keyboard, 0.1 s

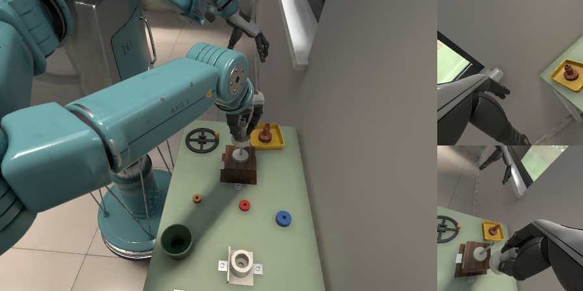R 57 379 387, 0 100 0, 66 0 75, 11, tips 15 34 124, 24 61 126, 6 60 125. L 92 402 750, 0 100 0, -100 0 7, 96, tips 15 12 123, 21 -106 124, 4 -106 125. Base. Camera 1387, 2 74 67, 100 -2 0

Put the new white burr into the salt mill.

R> d4 f3 w16 e1 x11
